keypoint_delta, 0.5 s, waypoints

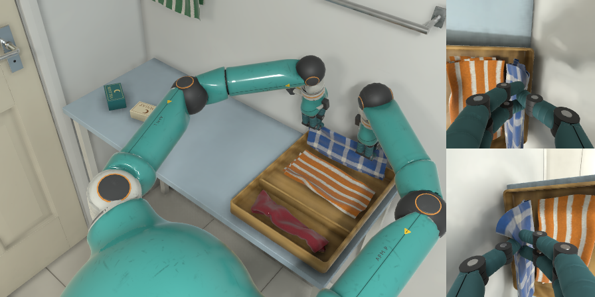R 400 820 880, 24 93 28, -61 37 -70, 0, tips 0 -8 147, 12 6 147, -12 5 147. L 274 817 991, 26 92 29, 61 -38 69, 0, tips 0 3 144, 12 -4 147, -12 1 145. Base. Camera 966, 1 68 73, 100 -1 0

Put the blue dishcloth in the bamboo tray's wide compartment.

R456583448510491513511494514t500516491i500486494m500489495 L455584448511491513512494514t500488493i500513493m500509495 B500500500
